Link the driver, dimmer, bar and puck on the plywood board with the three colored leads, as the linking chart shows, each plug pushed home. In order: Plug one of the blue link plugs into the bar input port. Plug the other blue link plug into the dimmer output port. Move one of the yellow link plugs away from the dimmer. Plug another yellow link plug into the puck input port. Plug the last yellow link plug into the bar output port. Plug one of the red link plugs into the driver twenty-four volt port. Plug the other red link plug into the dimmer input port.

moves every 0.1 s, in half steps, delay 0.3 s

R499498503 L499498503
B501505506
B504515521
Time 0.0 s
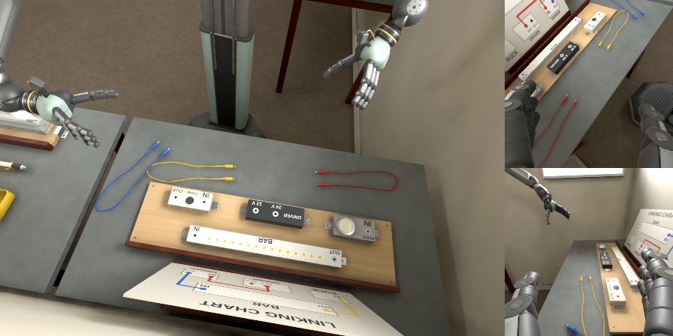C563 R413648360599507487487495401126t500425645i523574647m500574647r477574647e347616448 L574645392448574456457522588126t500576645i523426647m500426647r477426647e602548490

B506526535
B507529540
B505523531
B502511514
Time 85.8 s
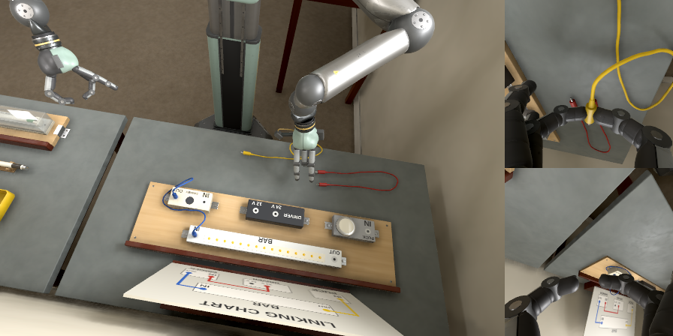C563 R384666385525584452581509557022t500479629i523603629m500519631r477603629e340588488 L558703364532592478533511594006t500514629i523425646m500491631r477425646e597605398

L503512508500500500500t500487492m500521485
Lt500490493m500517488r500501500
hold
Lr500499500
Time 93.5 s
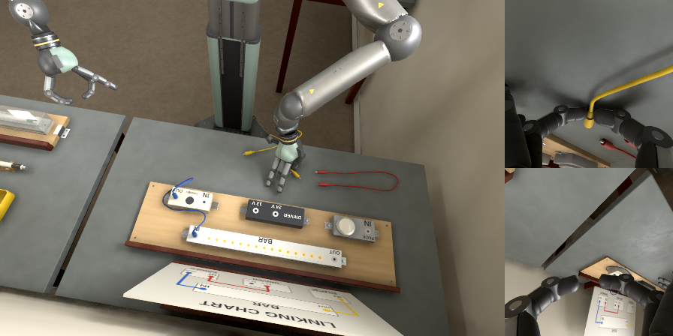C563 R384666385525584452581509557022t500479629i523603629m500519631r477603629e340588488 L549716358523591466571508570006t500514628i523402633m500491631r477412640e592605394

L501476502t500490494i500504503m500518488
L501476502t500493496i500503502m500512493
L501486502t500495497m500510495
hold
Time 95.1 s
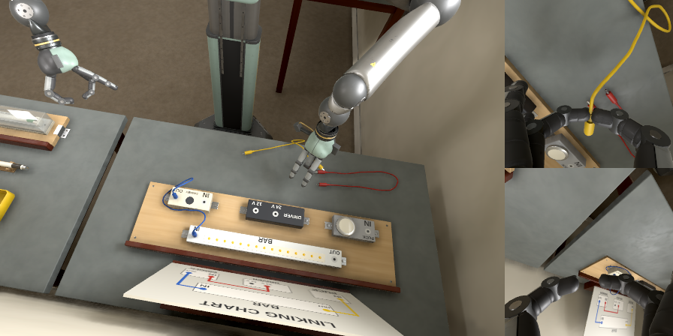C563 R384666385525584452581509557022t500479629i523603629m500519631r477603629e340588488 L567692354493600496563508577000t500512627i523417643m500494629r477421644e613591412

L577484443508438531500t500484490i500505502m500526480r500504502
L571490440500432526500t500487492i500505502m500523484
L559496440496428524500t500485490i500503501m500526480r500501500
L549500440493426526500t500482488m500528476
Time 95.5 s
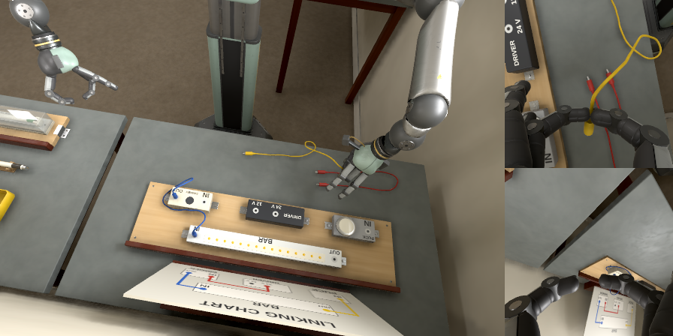C563 R384666385525584452581509557022t500479629i523603629m500519631r477603629e340588488 L586686343461592501529511595000t500511627i523421644m500494630r477422645e613592412

L539504439488426529500t500480486i500499500m500531472r500498499
L531508442486426533500t500479485m500531471
L523508443483426537500
L515512445479430542500i500499500
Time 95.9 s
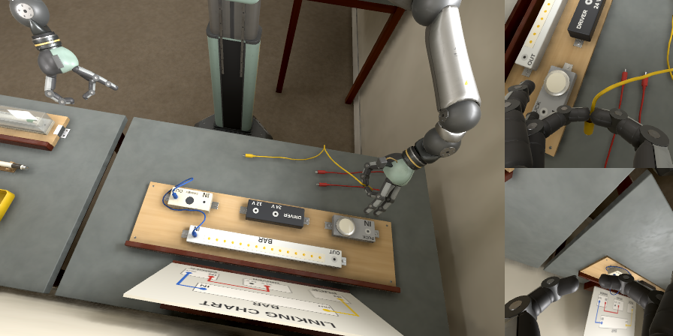C563 R384666385525584452581509557022t500479629i523603629m500519631r477603629e340588488 L599686327450581469466514593000t500511628i523424646m500494630r477424646e617598419

L510516449474436545500e504544528
L505518452477450541500
L499520458483464532500
L496524464490478521500
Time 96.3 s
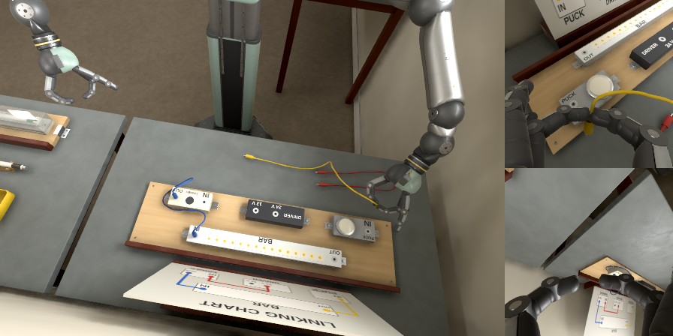C563 R385666385525584452581509557022t500479629i523603629m500519631r477603629e340588488 L604689313454559434421507561000t500510628i523422646m500494630r477423645e620606427

L496524472493488512500e471554485
L495520482t500483488m500529476r500501500e475544487
L496518493t500486491i500503501m500525481r500505502
L498506497t500489493m500521486r500505502
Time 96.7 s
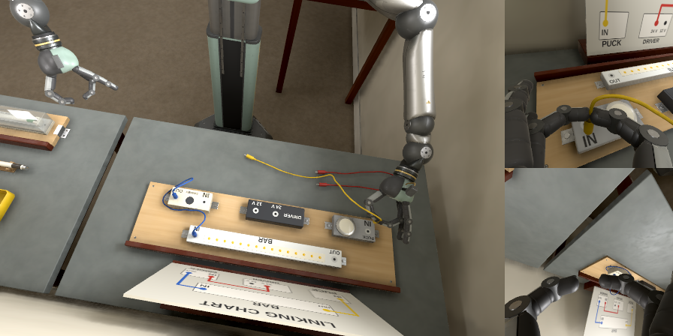C563 R384666385525584452581509557022t500479629i523603629m500519631r477603629e340588488 L604693304458545421411497546000t500510628i523422646m500494630r477423645e615618425

Lt500490494m500518488r500502501
Lt500490494i500501500r500498500
Li500499499r500497499
L499498503
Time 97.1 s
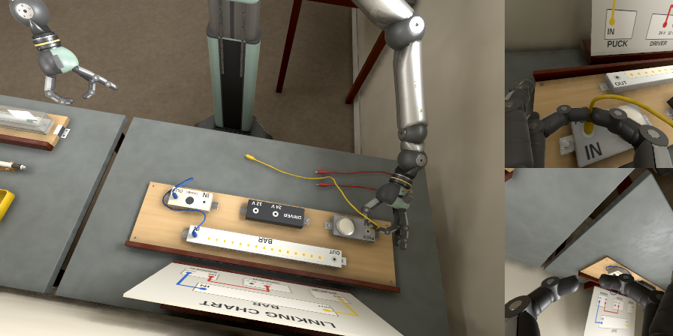C563 R384666385525584452581509557022t500479629i523603629m500519631r477603629e340588488 L604696303458544421411497545000t500511628i523424646m500494631r477427647e612621424

Li500498499r500498499
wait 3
L496492498
L493486493
L494488494
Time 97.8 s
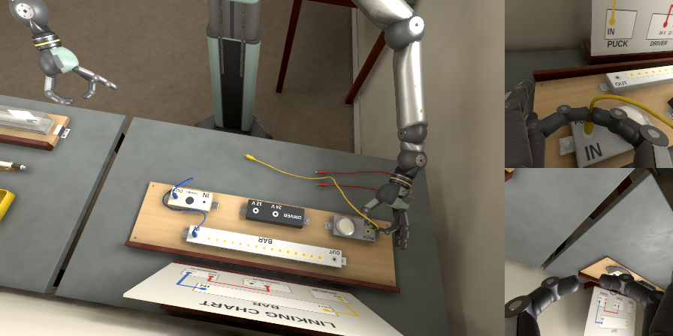C563 R384666385525584452581509557022t500479629i523603629m500519631r477603629e340588488 L603696303458545421411497545000t500511628i523423645m500494631r477423646e612621424

hold
hold
hold
hold
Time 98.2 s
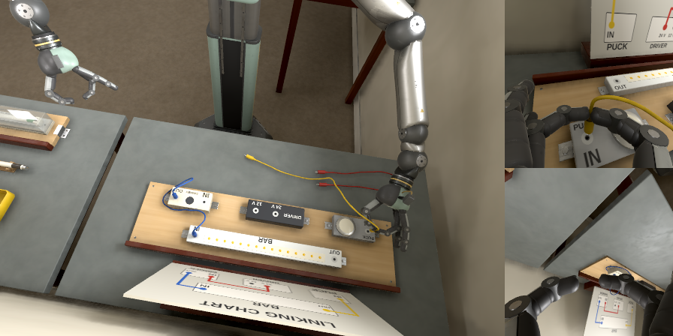C563 R384666385525584452581509557022t500479629i523603629m500519631r477603629e340588488 L603695302459545421411497545000t500511628i523423645m500494631r477423646e612620423

L500500504492500503500
L502504511483500504500e491532513
L501508513481500503500e488542518
L502506511479498504500e483544514
L503504508483498504500e481536507
L500506507489500502500t500489493i500499500m500520486e483528504
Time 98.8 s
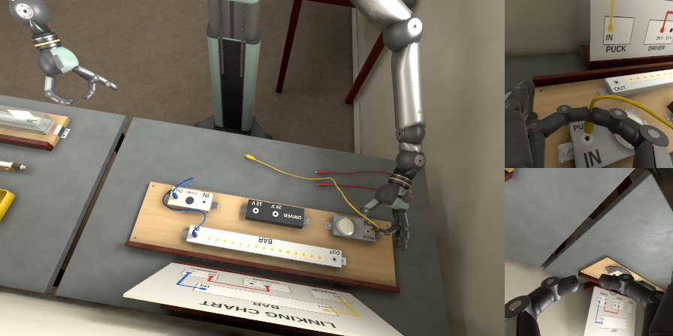C563 R384666385525584452581509557022t500479629i523603629m500519631r477603629e340588488 L603695303457536417411500545000t500511628i523423645m500494631r477423646e611626426

L499502506494500502500t500490494m500518487
L499500503
hold
hold
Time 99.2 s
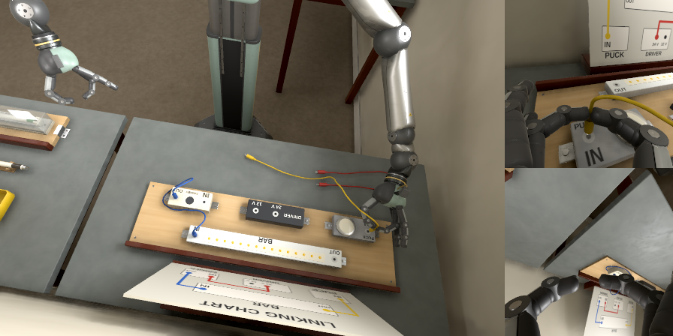C563 R384666385525584452581509557022t500479629i523603629m500519631r477603629e340588488 L603697304457528414411502545000t500511628i523423645m500494631r477423646e608631427

L499498503
hold
L499502503498500504500
L500506504494500506500
L500508504493500504500
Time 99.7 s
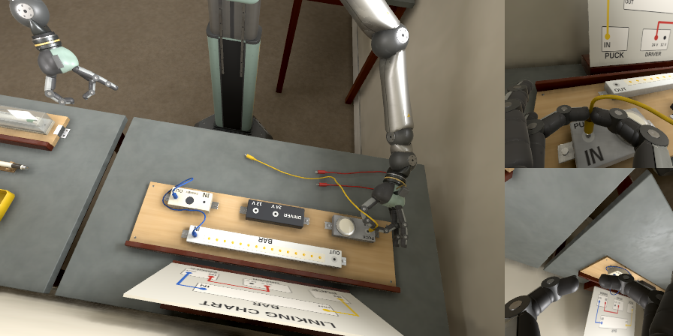C563 R384666385525584452581509557022t500479629i523603629m500519631r477603629e340588488 L603697304457527414411502545000t500511628i523422645m500494631r477423646e608632427

L500508504
L499508503500500500500
L500512504t500488493m500520486
L500518504t500486491m500523482
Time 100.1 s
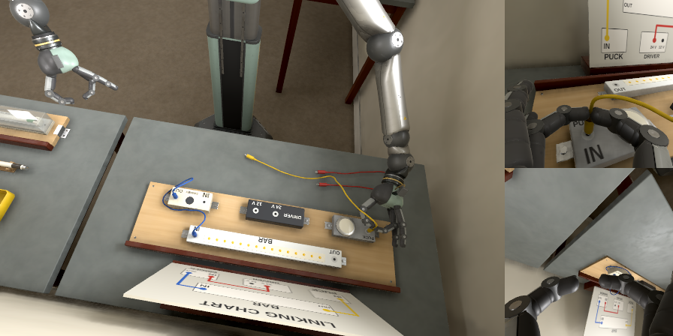C563 R384666385525584452581509557022t500479629i523603629m500519631r477603629e340588488 L603698304457523413411501545000t500511629i523422645m500494631r477423646e605635426

L502522506t500484489m500526479
L503524508t500482488m500528476
L504528509t500481485m500530472
L503528508t500479484m500532469
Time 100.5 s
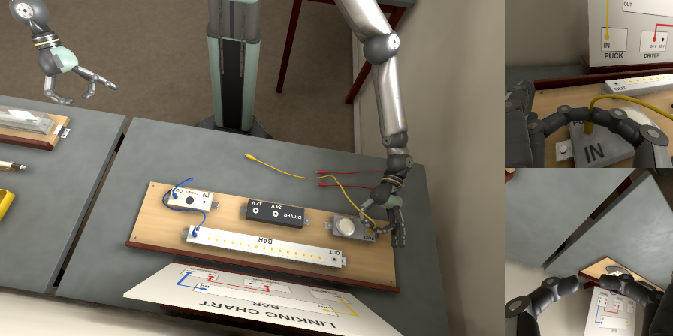C563 R384666385525584452581509557022t500479629i523603629m500519631r477603629e340588488 L603699304456522413411501545000t500511628i523422645m500494631r477423646e603636425

L504528507
hold
hold
hold
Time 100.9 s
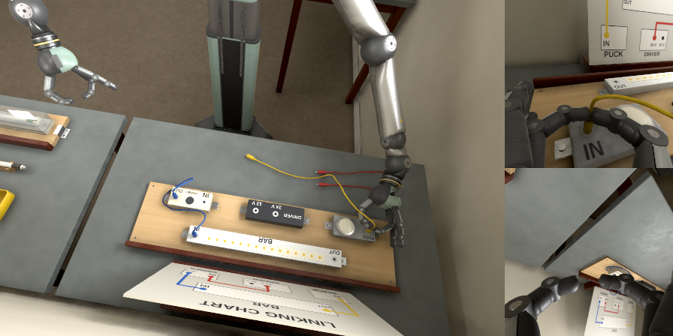C563 R384666385525584452581509557022t500479629i523603629m500519631r477603629e339588488 L603701304457522413411501545000t500511628i523422645m500494631r477423646e602637424

L503514508
L502508506
L500502504
L500498504
L500496504
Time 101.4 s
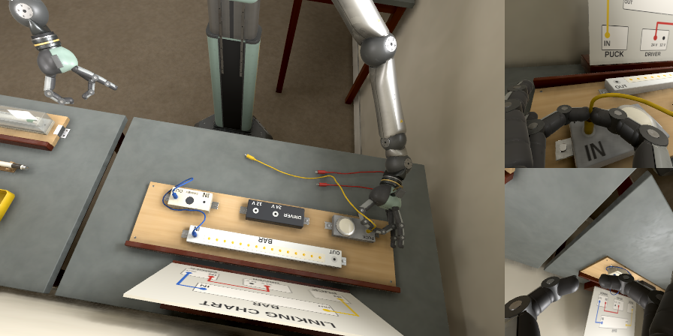C563 R384666385525584452581509557022t500479629i523603629m500519631r477603629e339588488 L603701304457523413411501545000t500510628i523422645m500494631r477423646e603637424

L500494504
Lt500480485m500531471
Lt500483488i500502500m500528477r500501500
Lt500482487i500501500m500529475
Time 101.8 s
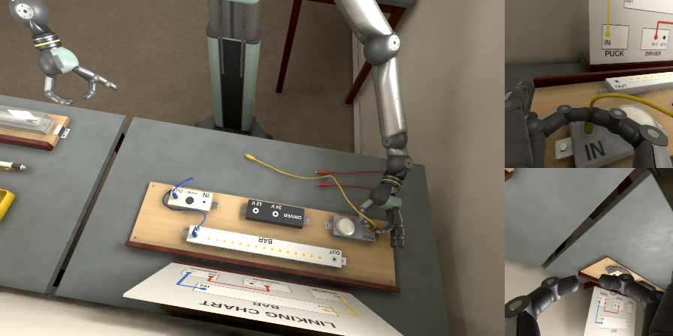C563 R384666385525584452581509557022t500479629i523603629m500519631r477603629e340588488 L603701304457523413411500545000t500510628i523422645m500494631r477423646e604636425

Lt500480485m500532471r500499500
Lt500479484i500499500m500533469
Li500498500m500532469r500499499
Lt500486489i500493497m500524479r500493497
Lt500499497i500485492m500504493r500484491
Lt500510502i500478485m500489499r500478486
Lt500511502i500483488m500486500
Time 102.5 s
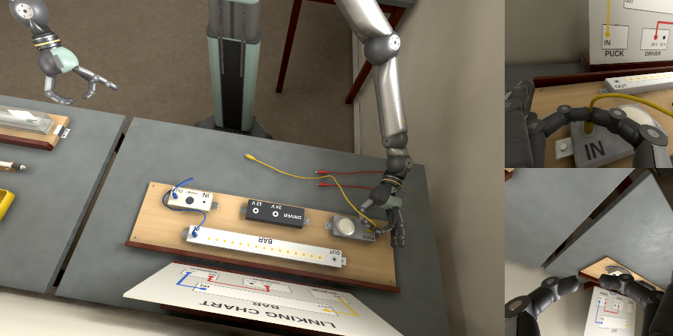C563 R385666385525584452581509557022t500479629i523603629m500519631r477603629e340588488 L603700304457523413411500545000t500511628i523419644m500494631r477419644e604636426

L499496503t500511502i500489491m500485501r500489491
Lt500505500i500494495m500493501
Lm500499500
Lt500500499
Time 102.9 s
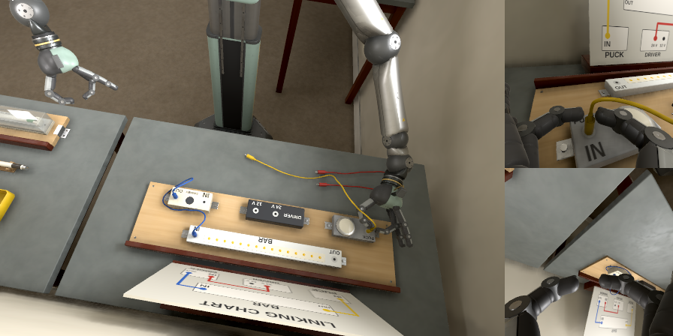C563 R384666385525584452581509557022t500479629i523603629m500519631r477603629e340588488 L603700304457523413411501545020t500520630i523400632m500482630r477400632e604636426

hold
hold
hold
L506492517
L515484531
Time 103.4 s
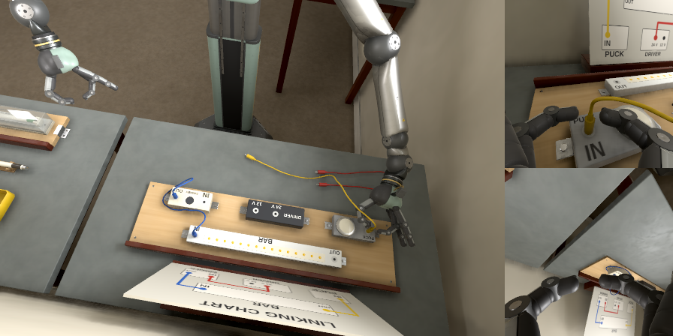C563 R384666385525584452581509557022t500479629i523603629m500519631r477603629e340588488 L603700304457523413411500545023t500522629i523397629m500481630r477398629e604636425

L522478545
L526474555499502498500
L530468569495512489500e543468556
L531464582492524477500
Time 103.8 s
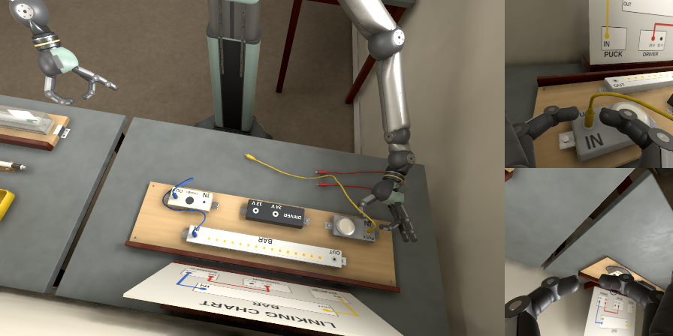C563 R384666385525584452581509557022t500479629i523603629m500519631r477603629e340588488 L607697311457524413411501545023t500522629i523397629m500481630r477398629e610633432

L522466586486538466500
L510468586477548457500
L495472584472552456500
L479474582467552460500
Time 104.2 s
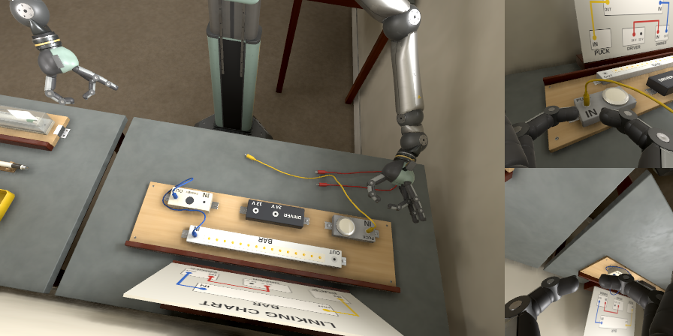C563 R385666385525584452581509557022t500479629i523603629m500519631r477603629e340588488 L612691326447526420421518558023t500522629i523397629m500481630r477398629e619623442

L464476578461552461500
L452476574457552463500
L443478567454550465500
L435482558451550468500
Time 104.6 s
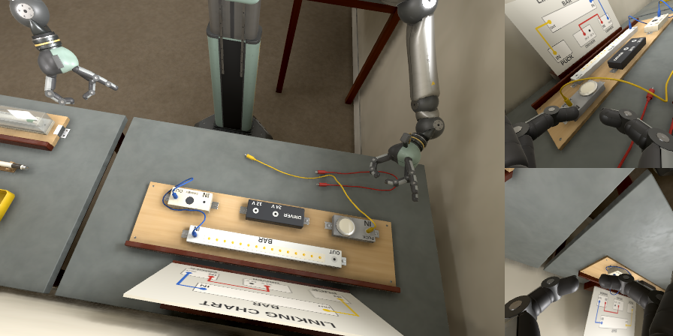C563 R385666385525584452581509557022t500479629i523603629m500519631r477603629e340588488 L608685344428529437458554573023t500521629i523397629m500481630r477398629e624612445

L428484551449548469500
L427484545448544471500
L423484540446544471500
L423486535444544469500
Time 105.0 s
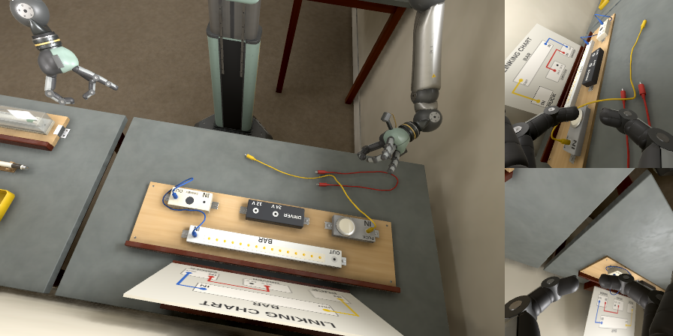C563 R385666385525584452581509557022t500479629i523603629m500519631r477603629e340588488 L594681357415530456501584555023t500521629i523397629m500481630r477398629e627603445

L421488532444544469500
L419490529444544469500
L420490523446544468500
L420492520445546466500
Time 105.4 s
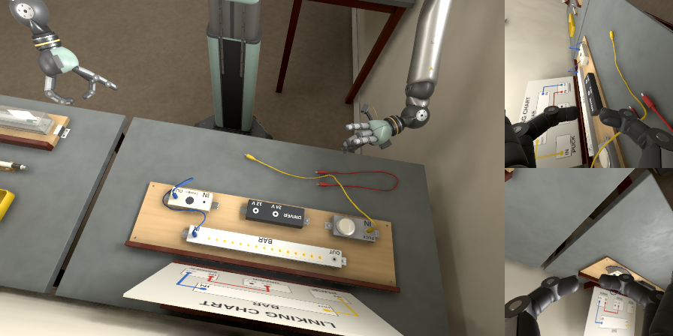C563 R384666385525584452581509557022t500479629i523603629m500519631r477603629e340588488 L577679365411534472533594511023t500522629i523397629m500481630r477398629e628595445

L421494518446546468500
L420496516449548469500
L420498513451552468500
L421500510452554467500
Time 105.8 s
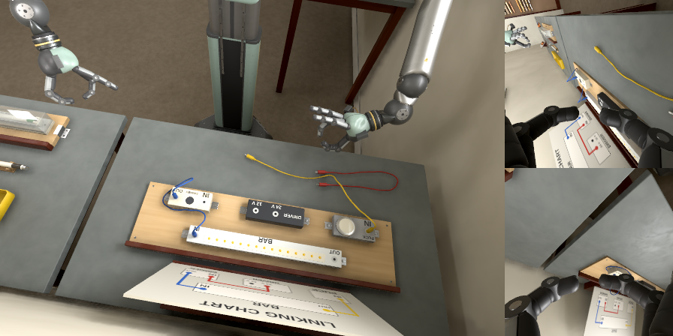C563 R384666385525584452581509557022t500479629i523603629m500519631r477603629e340588488 L557678370414549487549574454023t500522629i523397629m500481630r477398629e628593444

L422504508455556467500
L422508505459558467500e469554437
L423514502463562469500
L425520501466566470500
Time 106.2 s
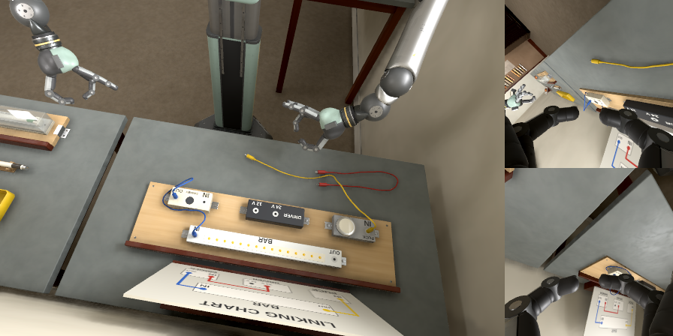C563 R384666385525584452581509557022t500479629i523603629m500519631r477603629e340588488 L539679372425566500535540415023t500521629i523397629m500481630r477398629e625601437

L431530499470568472500e428548399
L434538497473570472500e419526393
L446548497479568475500e412506393
L457556497486562478500e414490403
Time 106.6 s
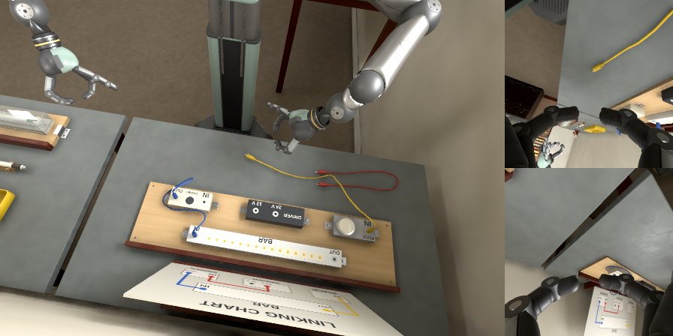C563 R384666385525584452581509557022t500479629i523603629m500519631r477603629e340588488 L525684371443581513498515401023t500521629i523397629m500481630r477398629e613613418

L475556497490544485500e433488433
L487554499495526492500e452496459
L497544502498510497500e474506481
L501532502
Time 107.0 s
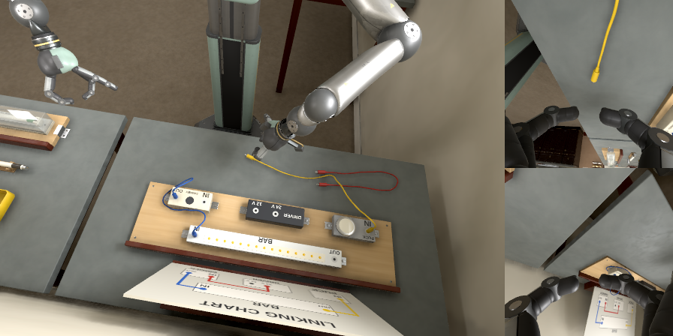C563 R384666385525584452581509557022t500479629i523603629m500519631r477603629e340588488 L516696370464590524456507410023t500521629i523397629m500481630r477398629e596612399

L504518502500500500500
L501504502
hold
hold
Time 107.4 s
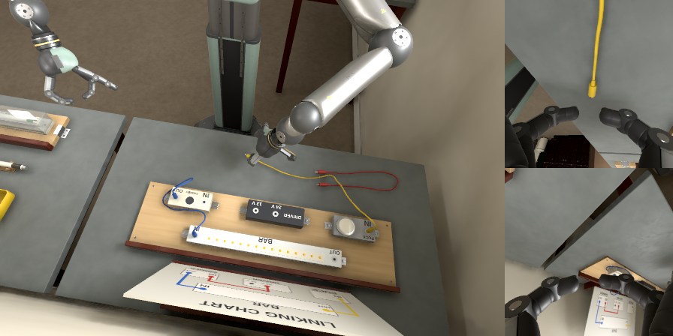C563 R384666385525584452581509557022t500479629i523603629m500519631r477603629e340588488 L516704370467591525452507413023t500521629i523397629m500481630r477398629e592614397

L501514502
L501528502500498500500
L499534503
L499534503498498501500
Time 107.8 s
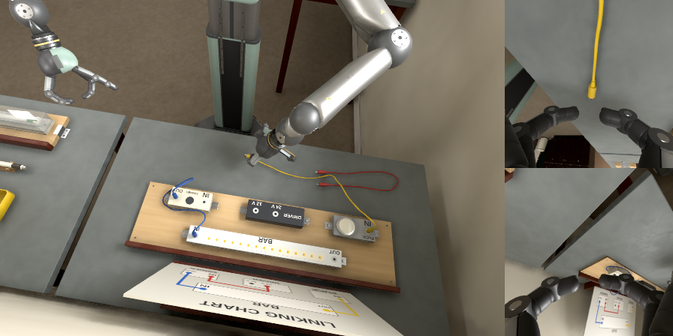C563 R384666385525584452581509557022t500479629i523603629m500519631r477603629e340588488 L515705370467591525452507413023t500521629i523397629m500481630r477398629e592614397

L501532502
L501526502
L502522503
L502520503
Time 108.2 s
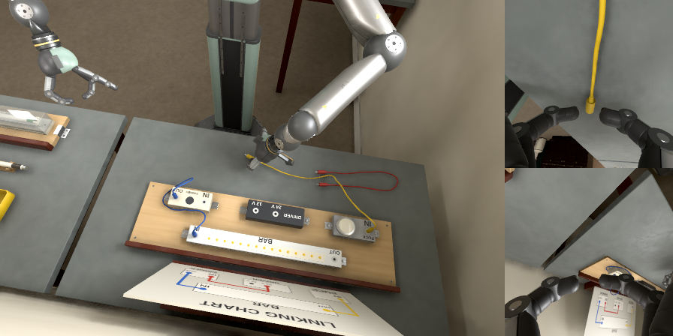C563 R384666385525584452581509557022t500479629i523603629m500519631r477603629e340588488 L515713370466591524453506412023t500521629i523397629m500481630r477398629e590618397

L501510502
Lt500500501
Lt500500502i500501501
hold
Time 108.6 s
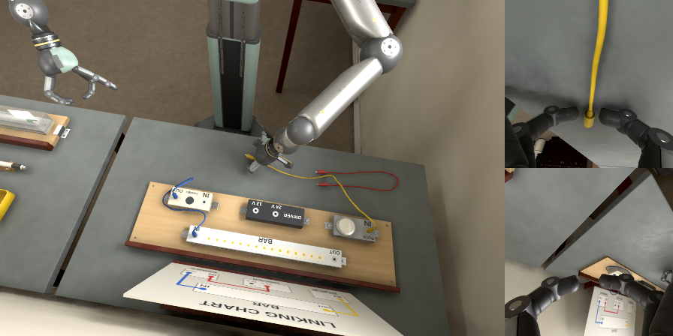C563 R384666385525584452581509557022t500479629i523603629m500519631r477603629e340588488 L515716370466591524453506412022t500521628i523396628m500481630r477398629e589619397

L502504503m500501500
Lt500497501m500505500
Lt500497501
Lt500497501m500505500
Lt500497501m500505500
Lm500505500
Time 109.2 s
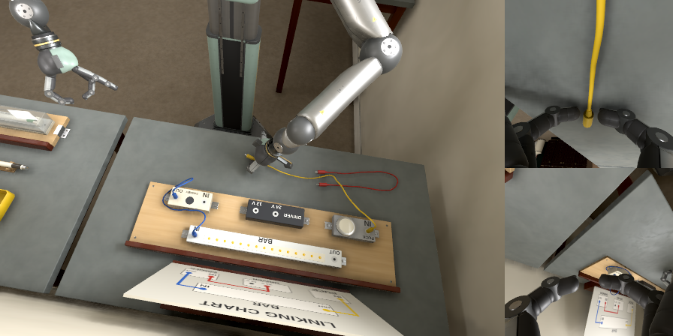C563 R384666385525584452581509557022t500479629i523603629m500519631r477603629e340588488 L515716370466591524453506412015t500518628i523396628m500485630r477398629e589619397

Lt500497501m500505500
Lt500497501m500505500
Lt500497501m500505500
Lt500499500m500503498
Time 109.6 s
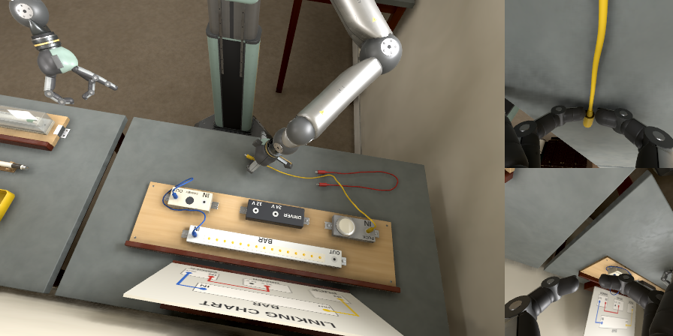C563 R384666385525584452581509557022t500479629i523603629m500519631r477603629e340588488 L515716370466591524453506412008t500516628i523396628m500490630r477398629e589619397

Lt500495497i500506505m500510493r500503503
Lt500490494m500517488r500505504
Lt500489494i500506505m500518487r500506505
Lt500488494i500506505m500519487r500506505
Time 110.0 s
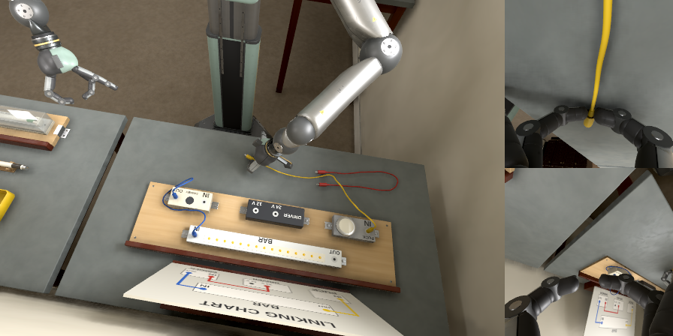C563 R384666385525584452581509557022t500479629i523603629m500519631r477603629e340588488 L515716370466591524453506412006t500515628i523397629m500491631r477398629e589619397

Lt500487493i500506505r500506505
Lm500519487r500507505
Li500506505m500517489r500507504
Lr500507504
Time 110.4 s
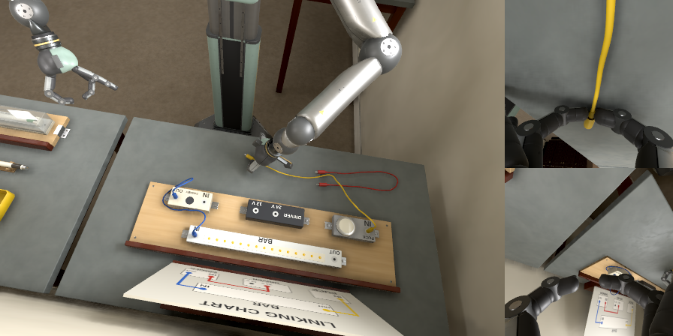C563 R384666385525584452581509557022t500479629i523603629m500519631r477603629e340588488 L515716370467591525453507412001t500513627i523398630m500495629r477405635e589619397

L502502503i500506505r500507504
L502496503t500489494r500507504
L502490503i500506505r500507504
L501482502t500488494i500506505r500507503
L502478499t500490495i500506505m500515491
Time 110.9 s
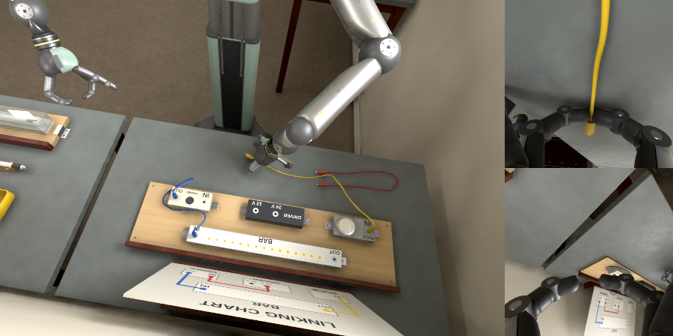C563 R384666385525584452581509557022t500479629i523603629m500519631r477603629e340588488 L515716370467591525453507412000t500513627i523399630m500495629r477415641e589619397

L501476502t500494498i500507505m500510495r500504502
L501476502t500495498i500507505m500509496r500501501
Li500507504m500509495
Lt500494497i500507504
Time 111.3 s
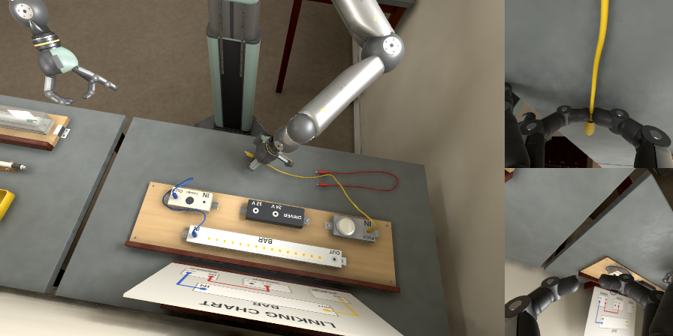C563 R384666385525584452581509557022t500479629i523603629m500519631r477603629e340588488 L515712370467591524453506412001t500513628i523407637m500494630r477423645e591618397

L502498503
Li500506503
hold
hold
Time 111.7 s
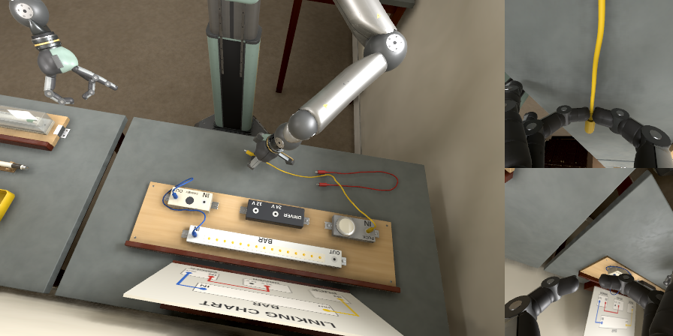C563 R384666385525584452581509557022t500479629i523603629m500519631r477603629e340588488 L515710370466591524453506412001t500513629i523415642m500494631r477423646e591617397

Li500504502
L502500499
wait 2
L502496503
L504482502t500491495i500499499m500514491r500498499
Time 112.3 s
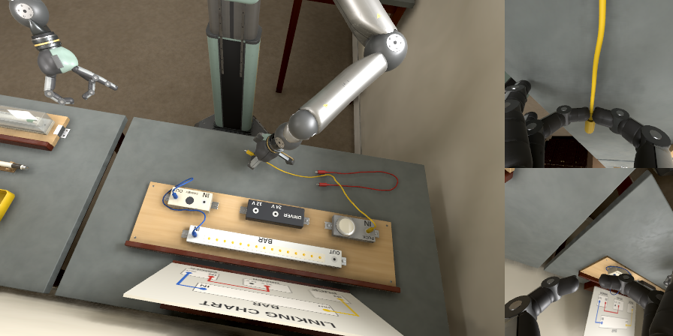C563 R384666385525584452581509557022t500479629i523603629m500519631r477603629e340588488 L515710370466591524453506412001t500513629i523422645m500494631r477423646e591617397

L510466501500498500500t500489494i500500499m500517489
L521454499499490498500r500499499
L531450499501480497500
L543454496505458497500r500501500
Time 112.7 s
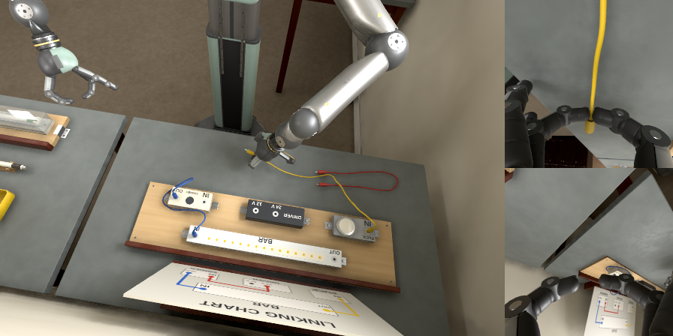C563 R384666385525584452581509557022t500479629i523603629m500519631r477603629e340588488 L516707370466591524454506411001t500513629i523422645m500494630r477422645e593615398

L551458491506438498500
L556466488507426500500
L557470485511420502500t500489493i500501501
L556474480513418506500t500487492m500520486
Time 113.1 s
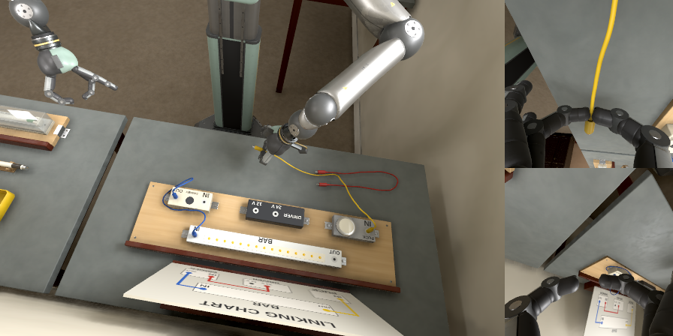C563 R384666385525584452581509557022t500479629i523603629m500519631r477603629e340588488 L526696368462591513490510401000t500513629i523422644m500495630r477423645e603610405

L558476475514416510500t500485490i500500501m500523482
L557480470514418515500t500483488m500525479e540474555
L556482469515420516500t500481486m500528476e533472548
L554484465517420520500t500479484m500530472
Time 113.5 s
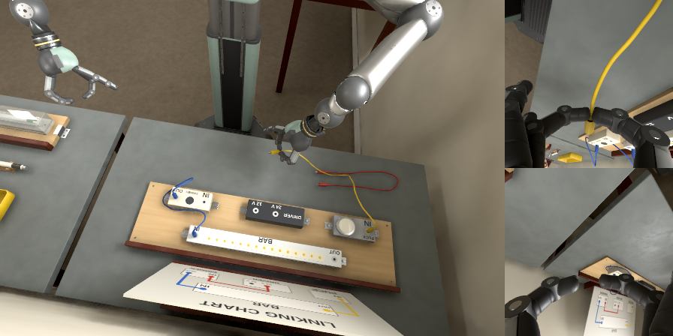C563 R384666385525584452581509557022t500479629i523603629m500519631r477603629e340588488 L537691363455589497543519412000t500512629i523422645m500495630r477423645e616606419

L550486463517422522500t500478483m500531471
L549490459516422525500
L547492455518424529500t500479484
L543492453519426533500
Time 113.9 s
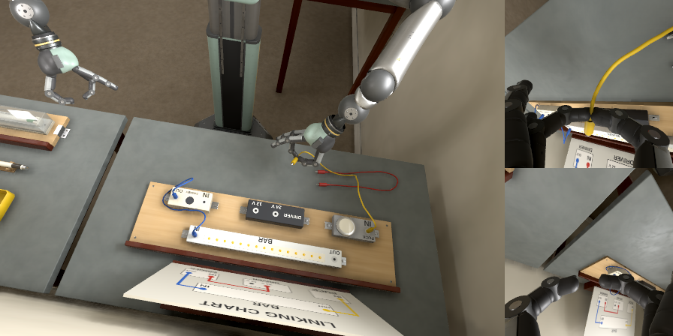C563 R384666385525584452581509557022t500479629i523603629m500519631r477603629e340588488 L550687353450583476584539462000t500511628i523422645m500495630r477423645e622601429

L541492452520426535500
L539494449519426537500
L535496447519428540500
L533498448518432543500
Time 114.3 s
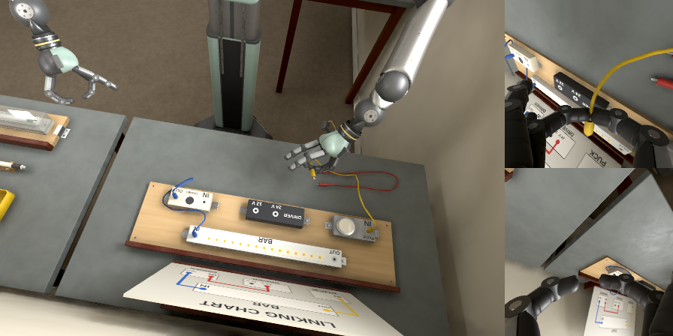C563 R384666385525584452581509557022t500479629i523603629m500519631r477603629e340588488 L559686342449576459577562518000t500511628i523422645m500495630r477423645e624599434

L531498444518432546500
L527498442515432550500
L524500442514434551500
L521502441513438553500
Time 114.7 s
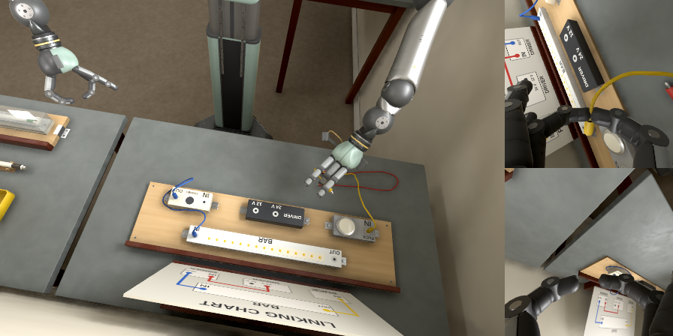C563 R384666385525584452581509557022t500479629i523603629m500519631r477603629e340588488 L566685329451566442533575558000t500511628i523422645m500495630r477423645e624602435

L518502439512440556500e484534482
L517504437512444559500
L514504436508446561500
L512508437506448565500
